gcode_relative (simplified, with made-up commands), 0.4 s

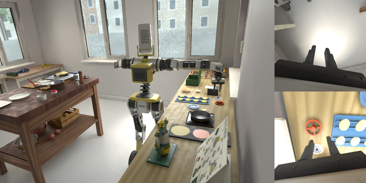R 294 -632 134, 0 0 -100, -26 96 0, 39. L 450 221 127, 0 0 -100, 52 86 0, 28. Base. Camera -1579 -641 807, 85 40 -35, 40 -91 -6

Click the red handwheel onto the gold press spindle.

T1 G91 G1 X-7.5 Y-29.7 Z-63.1 A0.0 B0.0 C-5.5 S39.1
